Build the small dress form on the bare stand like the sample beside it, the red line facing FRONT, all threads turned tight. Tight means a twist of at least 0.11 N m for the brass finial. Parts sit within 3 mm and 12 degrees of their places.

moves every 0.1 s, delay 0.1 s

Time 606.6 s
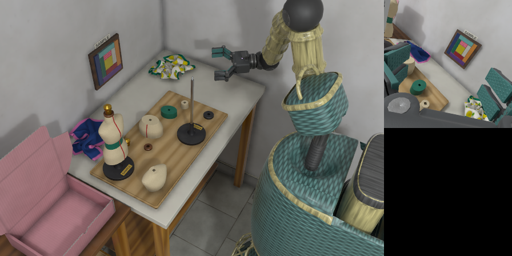C546 R526751589400507496494479598112e584651519

hold
R500498499
R500495499e500496500
R500491500e499491501
R500488500e499487502
R500484499e500483501
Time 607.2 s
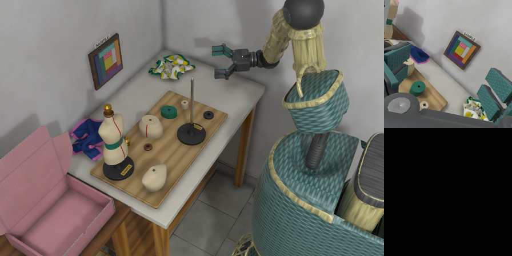C546 R526748589400506495494479598112e584649519

R500480499e500480500
R500476499e501478498
R500473500e503477495
R500474500e503478496
R500479499e501480499
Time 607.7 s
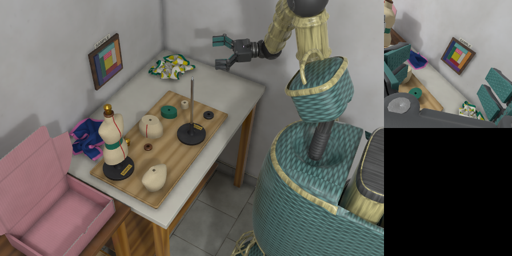C546 R526735589400506495494479598112e585638518

R499481500e500480500
R499481500e499480501
R500480499e499480501
R500479499e500479500
R500480500e500479501
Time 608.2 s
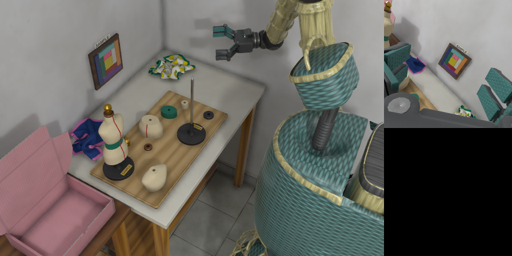C546 R526724589400506495494479598112e585627518

R500480500e500480500
R500480500e500480500
R500480499e500480501
R500479499e500479500
R500480500e499480500
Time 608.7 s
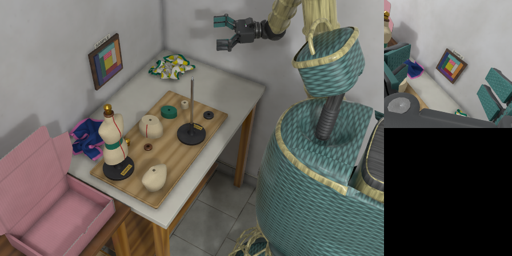C546 R526712589400507495494479598112e585613518

R500481500e499480501
R500480500e500480500
R500480500e500480500
R500480499e501480500
R500479499e501480500
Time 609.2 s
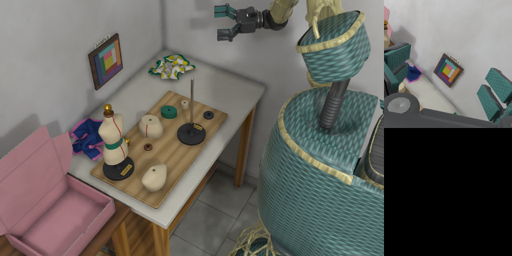C546 R526701589400507495494479598112e585603518

R500479499e500480500
R500480500e499480501
R500480500e500480501
R500480500e500480500
R500481499e500480500
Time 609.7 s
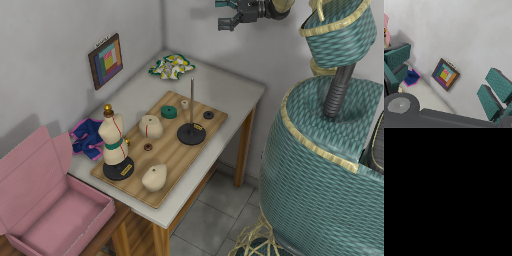C546 R526690589400507495494479598112e585591518

R499480499e500480500
R499479500e500480500
R500481500e499480502
R500485499e497481505
R500490499e497485505
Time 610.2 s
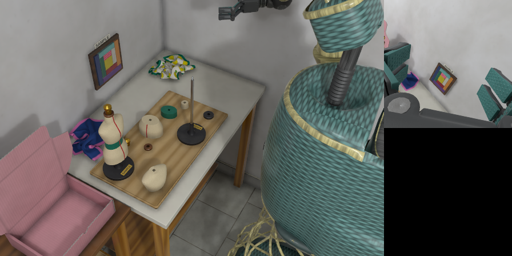C546 R526680589400507496494479598112e584581519

R500494500e499492503
hold
hold
hold
B496500503
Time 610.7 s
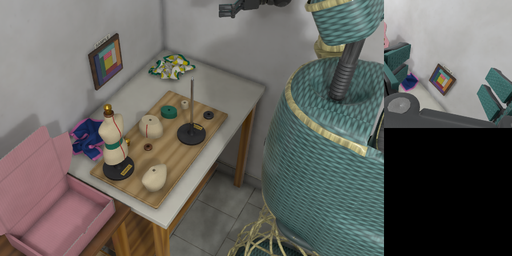C546 R526679589400507495494479598112e584579520

B487500511
B476500522
R502497496 B465499532
B455498541
R500499498 B447498547
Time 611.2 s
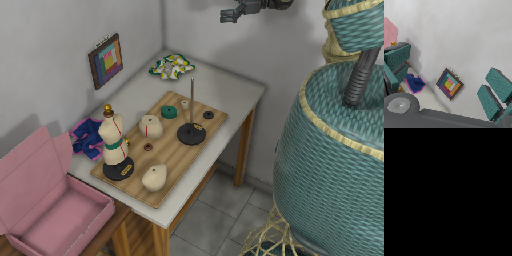C546 R526679577401506488487479597112e588579513

B441497552
R502499500 B437497556
B436497556
B436497556
B439497554
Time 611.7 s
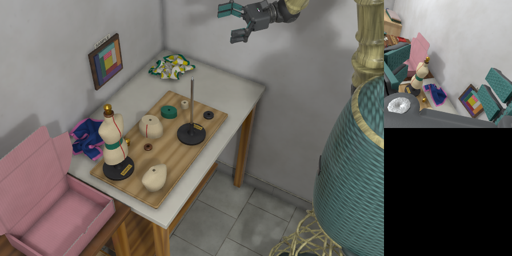C546 R531678544406506468467479592112e604579495

B443497550
B451498543
B459498535
B469499526
R498501501 B480499515
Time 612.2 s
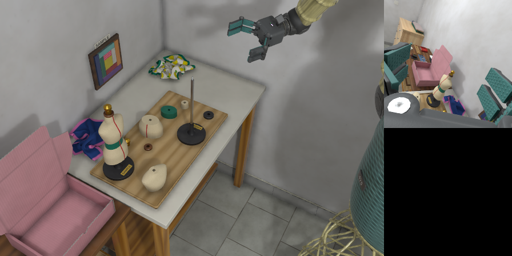C546 R540678518412506452452479585112e621579482

B492499506
hold
hold
R500500500
hold
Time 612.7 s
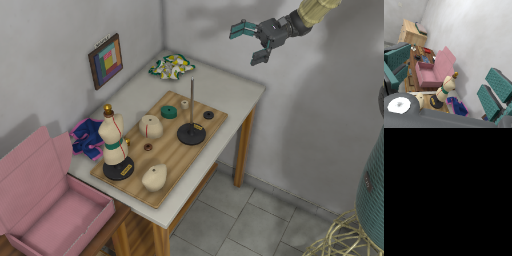C546 R541679516413507451451479584112e625579480

hold
hold
hold
hold
hold
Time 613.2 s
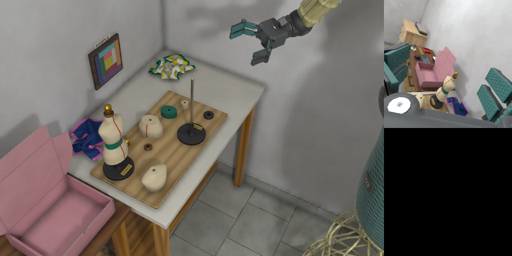C546 R541679516413507451451479584112e625579480

R495509510500503500500e474509494 B500500500
R489519520500506500497e458516499
R483529528501508500500e459517517
R483535534501509500490e462518530
R487538536502509499500e463520532
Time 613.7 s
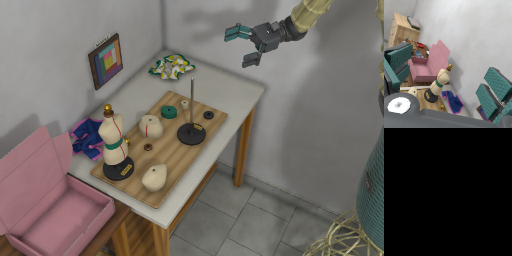C546 R535690528409507460460478589100e607586486

R489541533503509498486e463522529
R489544529504509497500e463525527
R491546527505508496485e464527524
R494547527505508495500e466528522
R495547527505507495495e467530521
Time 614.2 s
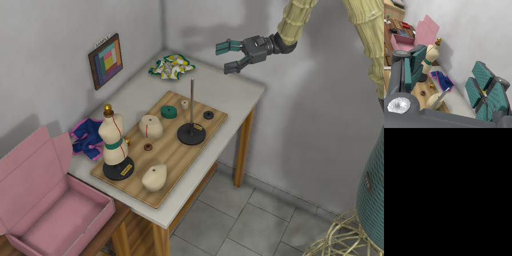C546 R530714544404515475472473592074e588600502

R495548525505506494500e468531518
R495548524504505492500e470531515
R496547524504505491500e472531514
R498548524503504490500e473531513
R497548523502503489500e474532511
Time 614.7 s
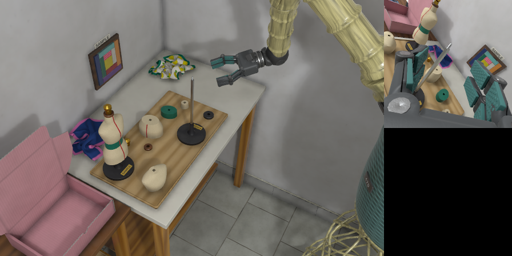C546 R528738557405528484476470592071e574614510

R496549522502502488500e476533509
R497549521501500486500e477533507
R498550520499499485500e478533507
R498549519497499484500e480533507
R497550519496499484500e482534508
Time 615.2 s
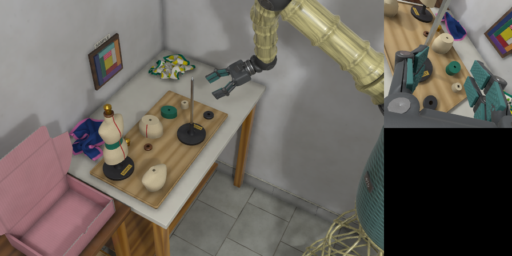C546 R526766569415550484469477592071e561632516

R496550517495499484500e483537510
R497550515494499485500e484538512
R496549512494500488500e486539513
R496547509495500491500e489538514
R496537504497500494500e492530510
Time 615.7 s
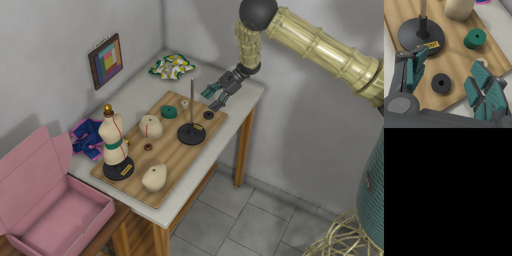C546 R523796578432569475463498593071e551657525

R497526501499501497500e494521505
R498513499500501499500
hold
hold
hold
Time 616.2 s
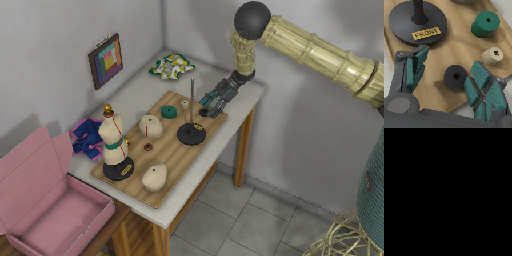C546 R522804578434570474464500593071e549663526

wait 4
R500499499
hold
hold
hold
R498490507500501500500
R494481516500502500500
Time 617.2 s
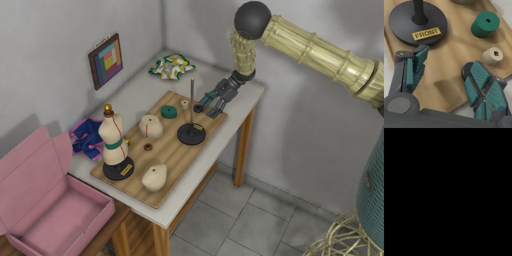C546 R522803578434570474464500593071e549663526

R487475523e505489502
R480477525e503494502
R478497517500499500500e500507506
R482518508500498500500e496521508
R489526503e494524505
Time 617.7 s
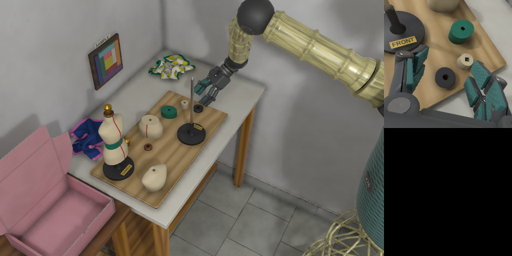C546 R513798589434571474464500593071e551663529

R494521499
R498511498
hold
hold
hold
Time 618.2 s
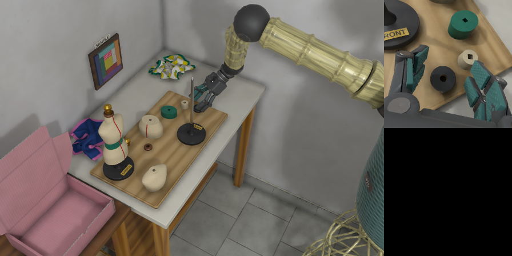C546 R511804589434570474464500593071e550668530

R499504498
R499508498
R499508498
R499505499
R500502499
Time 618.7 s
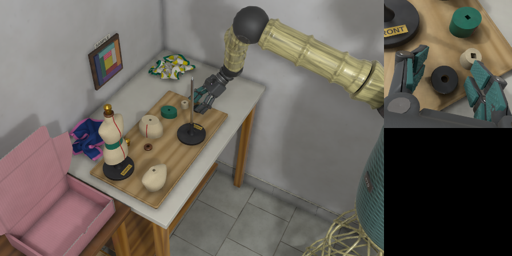C546 R510807589434570474463500593071e549670531

hold
R500500500501500500460
R500500500501500500460
R500499499500500500460
hold
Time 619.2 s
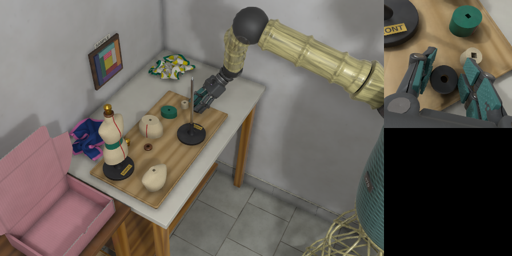C546 R510808589434571475464499593047e549671531

hold
hold
R500486499e500491494
R500472498e502479490
R500458494e505468487
R500452491e506462481
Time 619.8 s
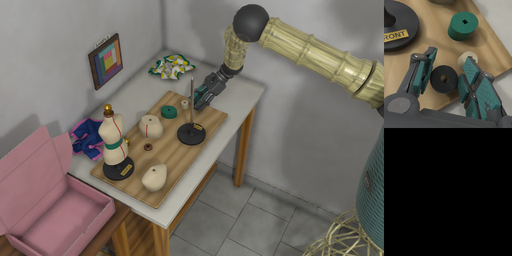C546 R510800588434570474464500593046e550662527

R499449490e508460479
R498449489e509461478
R498449487e510462476
R498450486e511463475
R498449485e513464474
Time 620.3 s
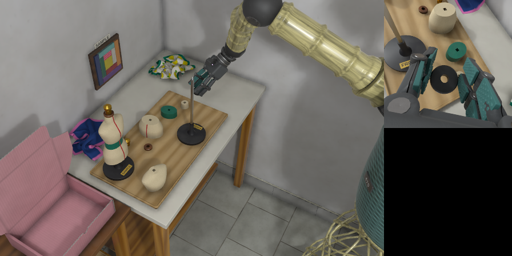C546 R510775583434571475464500593046e554645517

R499449486e514465473
R498450485e514467472
R497451483e515468471
R496452481e516471469
R496453478e517473467
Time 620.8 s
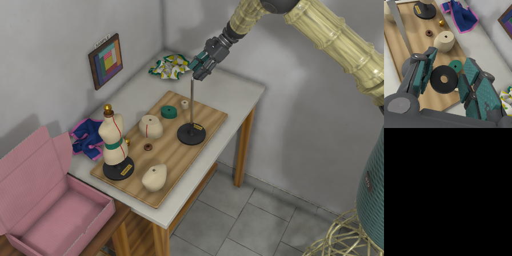C546 R509747575434571475464500593046e562626501

R494455474e516475464
R492460470e515478462
R491474464e511485462
R490488460e508491463
R492500465e503497472
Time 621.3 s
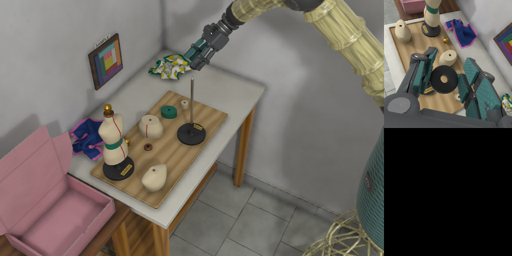C546 R505725560434571475464500593046e570613481

R494505475e500500481
R498505488
hold
hold
hold
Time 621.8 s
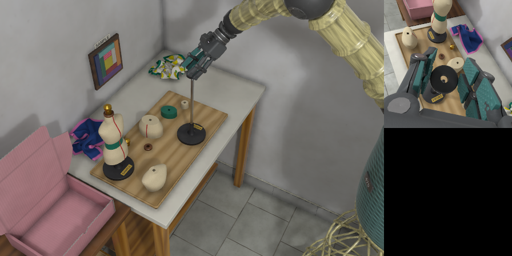C546 R503727549434571474464500593046e570613472

R500500499
R500502499
R500504500500500499500
R500504500
R500504500
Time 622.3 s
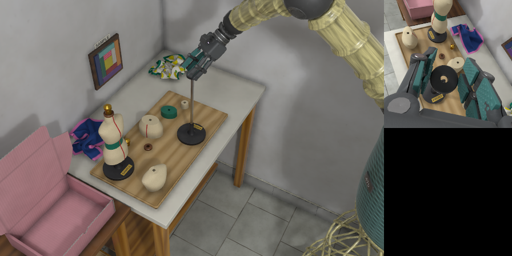C546 R503728549435571474463500593046e570613473

R500505499
R500505499
R500505499
R500505500
R500505500
